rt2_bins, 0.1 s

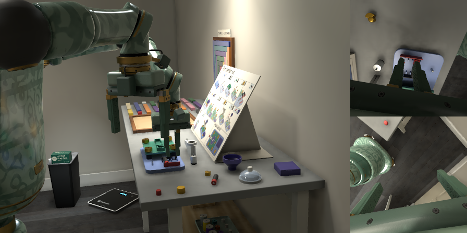R 444 -173 217, 0 0 -100, 89 -46 0, 110. L 501 149 58, 1 0 -100, -99 -10 -1, 19. Base. Camera 532 -935 414, -2 97 -22, 100 0 -5

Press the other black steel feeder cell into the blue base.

0 128 128 128 128 128 128 0 142 117 128 128 128 118 212 128 128 128
